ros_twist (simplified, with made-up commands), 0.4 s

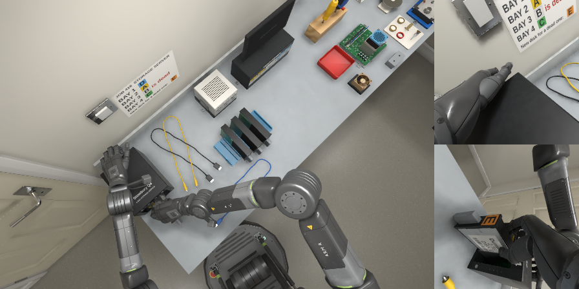R 523 113 107, 58 15 -80, -17 98 7, 25, tips 16 31 125, 25 71 126, 6 72 125, -10 43 56, -22 42 51. L 742 152 109, 30 -15 -94, -95 2 -31, 0, tips 65 -96 80, 23 -80 105, 5 -84 111, -13 -78 106, -32 -68 91. Base. Camera 420 -52 1069, 19 -12 -97, -54 -84 0

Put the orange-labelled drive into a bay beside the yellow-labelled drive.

right_twist: {linear: {x: -0.034, y: 0.000, z: 0.002}, angular: {x: 0.00, y: 0.00, z: 0.00}}
right_gripper: {position: 0.044}
right_thumb: {thumb_x: -0.002, thumb_y: -0.034, thumb_z: 0.000}
right_index: {index_x: -0.002, index_y: 0.010, index_z: 0.000}
right_middle: {middle_x: 0.000, middle_y: 0.012, middle_z: 0.000}
right_ring: {ring_x: 0.000, ring_y: -0.009, ring_z: 0.012}
right_little: {little_x: -0.001, little_y: -0.004, little_z: 0.012}
left_twist: {linear: {x: 0.001, y: 0.000, z: -0.001}, angular: {x: 0.00, y: 0.00, z: 0.00}}
left_gripper: {position: 0.000}
left_thumb: {thumb_x: 0.000, thumb_y: 0.000, thumb_z: 0.000}
left_index: {index_x: 0.000, index_y: 0.000, index_z: 0.000}
left_middle: {middle_x: 0.000, middle_y: 0.000, middle_z: 0.000}
left_ring: {ring_x: 0.000, ring_y: 0.000, ring_z: 0.000}
left_little: {little_x: 0.000, little_y: 0.000, little_z: 0.000}
cmd_vel: {linear: {x: 0.000, y: 0.000}, angular: {z: 0.000}}
